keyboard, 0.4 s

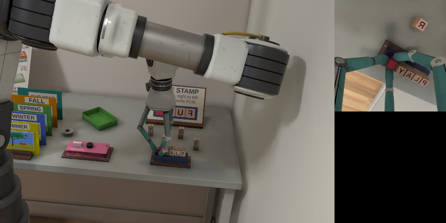R 19 638 952, 3 100 -1, 100 -3 -8, 13, tips 0 -10 198, 13 5 199, -13 5 199. Base. Camera 1358, 3 47 88, 100 -7 0

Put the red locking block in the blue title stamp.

> x1 thumb 0 -1 0 index 6 2 1 middle -6 2 1
